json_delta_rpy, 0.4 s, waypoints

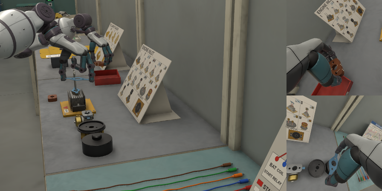R 561 -440 254, 0 0 -100, 85 -53 0, 63, tips 21 1 153, 21 113 155, 9 56 78. L 785 246 143, 0 0 -100, -71 70 0, 61, tips 21 -17 153, 34 -98 155, 9 -98 155. Base. Camera 382 -1827 628, 28 91 -31, 95 -31 -3

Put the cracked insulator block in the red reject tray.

{"right": {"position": {"x": 0.2, "y": -0.1, "z": -0.2}, "rotation": {"roll": -0.1, "pitch": 0.0, "yaw": 0.0}, "grip": 0.40, "thumb": {"thumb_x": 0.3, "thumb_y": 8.3, "thumb_z": 1.2}, "index": {"index_x": 0.5, "index_y": -9.1, "index_z": 0.8}, "middle": {"middle_x": 0.0, "middle_y": 0.0, "middle_z": -0.1}}, "left": {"position": {"x": 57.9, "y": 99.8, "z": -58.0}, "rotation": {"roll": 0.1, "pitch": -0.4, "yaw": 14.6}, "grip": 0.38, "thumb": {"thumb_x": 1.3, "thumb_y": -13.7, "thumb_z": -1.0}, "index": {"index_x": -1.5, "index_y": 8.2, "index_z": -0.7}, "middle": {"middle_x": -0.2, "middle_y": 7.2, "middle_z": -1.4}}, "base": {"forward": 0.1, "left": -0.1, "turn_left": 0.0}}
